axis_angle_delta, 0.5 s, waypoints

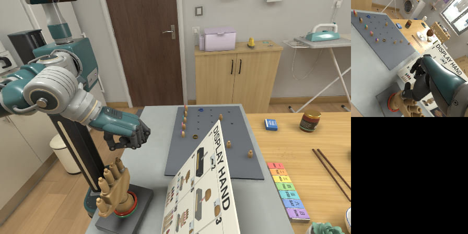R 369 -483 194, 0 -1 -100, 98 18 0, 17, tips 17 24 106, 17 69 108, 6 44 74, -10 40 66, -22 39 59. Base. Camera 498 -838 513, -1 83 -55, 100 -5 -9

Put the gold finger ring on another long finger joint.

position: 12.8 14.5 -6.3; rotation: -0.98 0.10 0.17 0.3; gripper: 1.7; thumb: -0.1 0.0 0.0; index: 0.0 0.0 0.0; middle: 0.0 0.0 0.0; ring: 0.0 0.0 0.0; little: 0.0 0.0 0.0
base: 0.0 0.0 0.0
